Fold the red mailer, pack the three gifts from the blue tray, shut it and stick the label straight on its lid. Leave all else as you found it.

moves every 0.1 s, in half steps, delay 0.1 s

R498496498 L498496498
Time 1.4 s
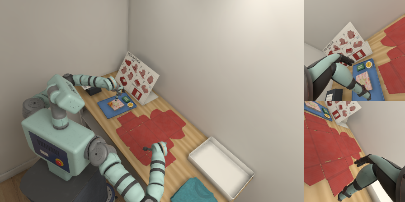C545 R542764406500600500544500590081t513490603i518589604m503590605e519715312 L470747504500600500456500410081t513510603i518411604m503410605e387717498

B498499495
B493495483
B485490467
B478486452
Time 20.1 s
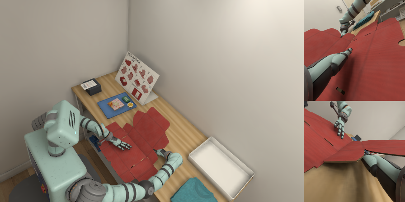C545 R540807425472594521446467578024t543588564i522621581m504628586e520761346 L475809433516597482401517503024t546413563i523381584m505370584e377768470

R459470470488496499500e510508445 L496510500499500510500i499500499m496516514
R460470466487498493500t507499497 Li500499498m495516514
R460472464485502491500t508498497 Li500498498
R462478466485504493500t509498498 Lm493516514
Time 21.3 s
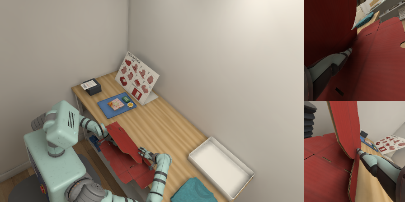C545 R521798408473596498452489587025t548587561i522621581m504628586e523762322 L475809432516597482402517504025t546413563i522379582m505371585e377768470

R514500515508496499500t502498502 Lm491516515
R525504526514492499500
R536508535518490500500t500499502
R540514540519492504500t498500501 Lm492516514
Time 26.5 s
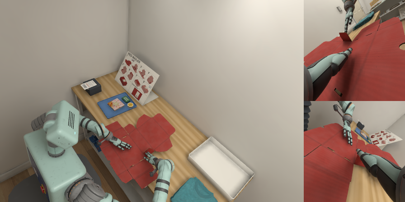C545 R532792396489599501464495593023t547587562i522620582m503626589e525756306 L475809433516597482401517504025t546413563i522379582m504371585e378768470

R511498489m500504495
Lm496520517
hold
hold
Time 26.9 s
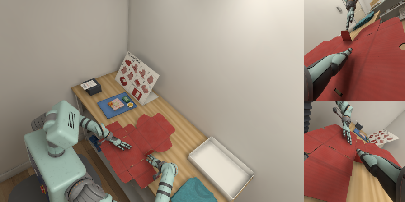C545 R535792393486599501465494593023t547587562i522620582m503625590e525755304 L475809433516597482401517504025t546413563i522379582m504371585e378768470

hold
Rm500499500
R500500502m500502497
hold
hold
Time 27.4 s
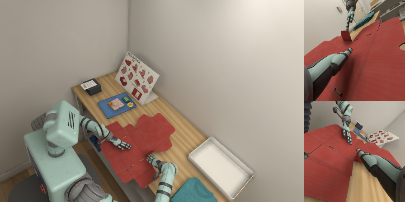C545 R535792393486599501465494593023t547587562i522620582m503625591e525755304 L475809433516597482402517504025t546413563i522379582m504371586e378768470

R498498498
R494502484
R488506465504500500500
R479512438506502499500
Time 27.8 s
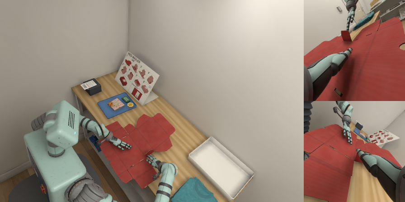C545 R534792392486599501465494593023t547587562i522620582m503626590e525755303 L475809433516597482402517504025t546413563i522379582m504371586e377768470

R469518417508504499500
R456518408510504499500e441504400
R444516407510502499500e431502399 Lm497520516
R436520410510502499500
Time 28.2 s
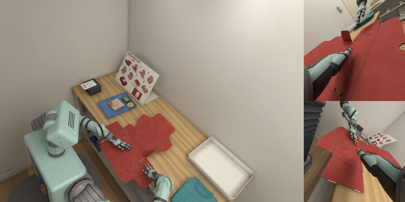C545 R528796375488599508467488594023t547587562i522620582m503626590e516756284 L475809433516597482402517504025t546413563i522379582m503371586e377768470

R433528416510502499500
R434538422510504499500
R437550432510504499500
R447564453510502499500 Lm497519515
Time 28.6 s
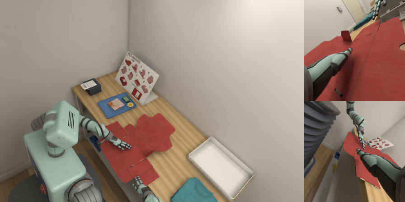C545 R514802357489598516469481593023t547587562i522620582m503626590e497756264 L476809433516597482402517504024t546413563i522379582m504371586e378768470

R457572476510502499500
R461560508508502499500e443550510
R461538532506502499500
R470498537
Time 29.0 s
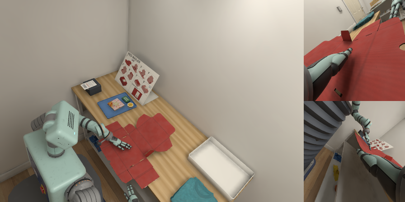C545 R504817351491597524471474592023t547587562i522620582m503626590e480764261 L475809433516597482401517503024t546413563i522379582m503371586e378768470

R477464531498500502500 Lm497519516
R486446520492498505500
R493436515488496505500
R492434517486496505500i500501499
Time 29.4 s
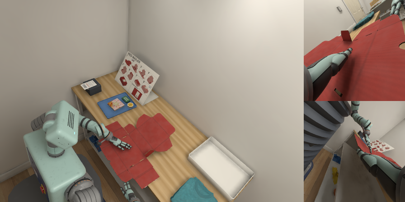C545 R499812358490597523471475592023t547587562i522620582m503626590e482765262 L475809433516597482401517504025t546413563i522379582m504371585e378768470

R485438526485496508500e562474518
R475448535483496508500i500502498
R468458542481498508500
R462474544477500510500
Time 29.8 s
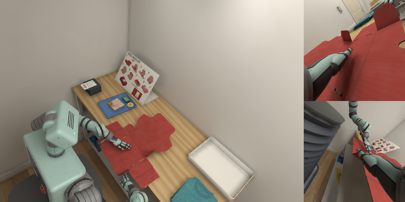C545 R495799363485598511469485594023t547587562i522619583m503626590e497759266 L475809433516597482401517504025t546413563i522379582m504371585e378768470

R459488549473502513500i501502498m500503496
R463504548471506513500m501504495
R471516545473506511500i500499501m501504494
R480520536477506508500m500504494
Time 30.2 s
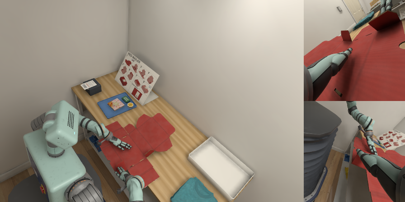C545 R487797372477597492471501596024t547587562i523622580m503626590e511761282 L476809433516597482401517504025t546413563i522379582m504371585e378768470

R487518526481504506500m500504494e513522551 Lm497520517
R493512513488502505500i500499500m500503494e505516530
R496506504496502502500m499503495
R500502500i500499500m498502495
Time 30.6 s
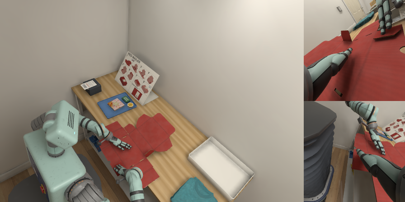C545 R484801377472594479474513596023t547587562i522618584m505628587e515765293 L475809433516597482402517504025t546413563i522379582m504371586e378768470

R502496496502498498500i500503496
R507484485510496495500m497501495
R513476472519496492500m497502495
R520476458525494491500m498500499
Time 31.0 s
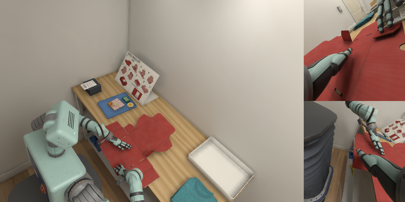C545 R484800376473595483473510596024t547587562i522617585m504630582e514764290 L475809433516597482402517503025t546413563i522379582m504371586e378768470

R525482451527494491500m499499501
R531492453525496491500m501498504e452474423
R538498456521496490500m501499504e453476436 Lm496520516
R552492462517492490500m501499504e473470455
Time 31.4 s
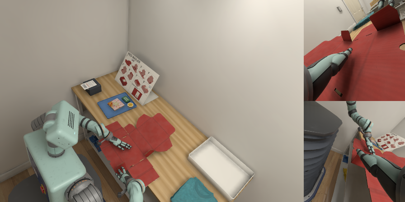C545 R490796367480598501470493595024t547587562i522618585m502630582e506758273 L475809433516597482402517503025t546413563i522379582m504371586e378768470

R563480471513488491500i500499500e495466474
R568466493509486491500i500502497e520470500
R564454517507484491500e539480524
R549450547507482491500
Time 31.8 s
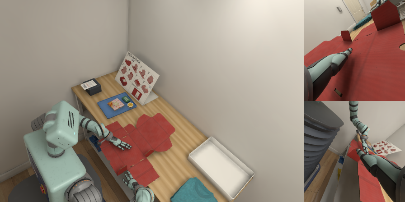C545 R503792362486598511461485591023t547587562i522617586m503629585e504751267 L475809433516597482402517503024t546413563i522379582m504371586e378768470

R531450567505484491500i501503496 Lm497519516
R517458563505488493500
R509470545504490496500
R504482524
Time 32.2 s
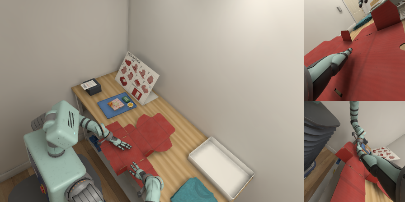C545 R512783374490599514450483585023t547587562i522618585m503629586e516750279 L476809433516597482402517504025t546413563i522379582m504371586e378768470

hold
R500498500502500500500
hold
hold
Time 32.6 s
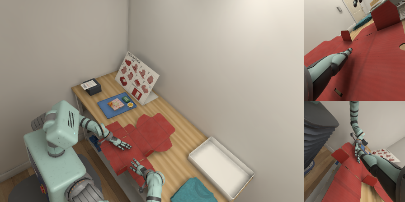C545 R513780377491599514447483583023t547587562i522618585m503629586e518750282 L475809433516597482402517504025t546413563i522379582m504371586e377768470

hold
R498498500t509493504i499499501m500498502
Rt519472518i498489510m500490509
Rt512447532i496480515m500476516
Rt484427538i497478514m500472515 Lm496520516
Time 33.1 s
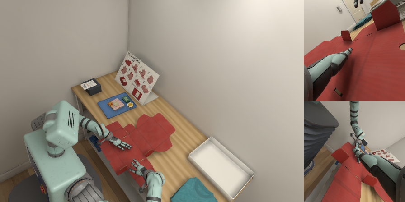C545 R512781377491598515447483583031t560574571i521612591m503623591e518751282 L475809433516597482402517504025t546413563i522379582m504371586e378768470

Rt451425526i497481510m500472510
Rt457450512i499489505m500482505
Rt469473500
Rt487489498
